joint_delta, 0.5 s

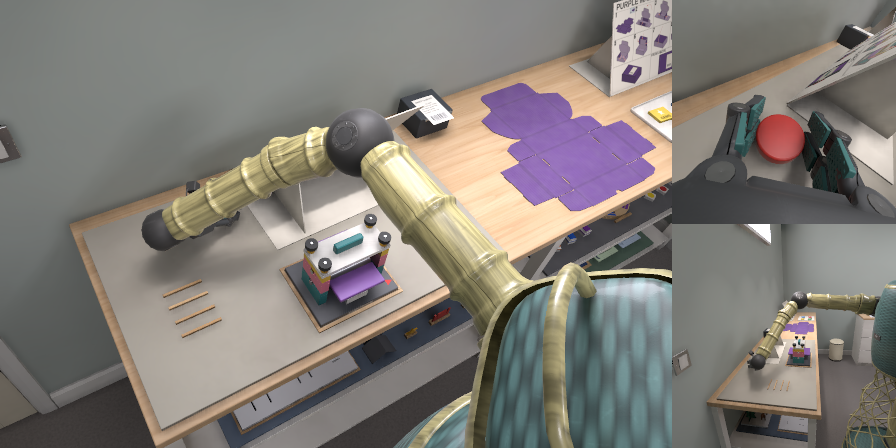R joints 99 9 42 74 -111 -91 139, 914 -191 47, 30 -81 -50, -94 -35 0, 58. Torso joints 724. Base. Camera 130 248 1097, 43 -46 -78, -65 -76 10

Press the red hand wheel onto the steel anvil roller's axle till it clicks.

R514506503515506500501489 B500500500
